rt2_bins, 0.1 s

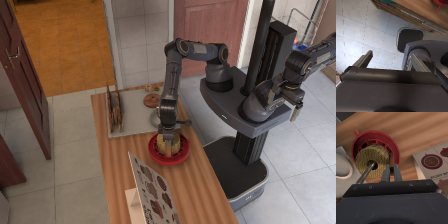R 543 94 153, 0 0 -100, 54 84 0, 10. L 180 360 404, 0 0 -100, 0 -100 0, 110. Base. Camera 1014 874 1233, -37 -62 -69, -85 52 0

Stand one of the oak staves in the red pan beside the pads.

0 128 128 126 128 128 128 255 128 128 128 128 128 128 0 128 128 128
